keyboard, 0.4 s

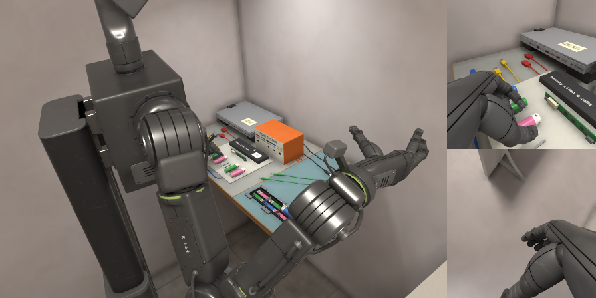R 233 303 488, 26 -13 96, 96 9 -25, 81, tips 13 -10 103, 18 89 104, 3 90 105, -11 90 102, -24 88 86. L -108 745 1189, 58 78 23, 36 1 -93, 17, tips 12 -19 104, 13 -60 105, 5 -36 62, -8 -34 56, -18 -33 50. Base. Camera 805, -7 52 85, 99 12 0

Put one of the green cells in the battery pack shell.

L> a17 f13 w27 q8 l1 x1
